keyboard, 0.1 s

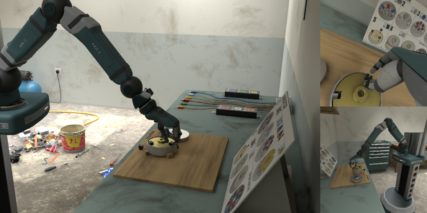R 41 495 1150, 15 97 20, 86 -3 -52, 11, tips 16 28 125, 15 66 125, 6 42 70. Base. Camera 1382, 0 31 95, 100 0 0

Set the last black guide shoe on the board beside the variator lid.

> x1
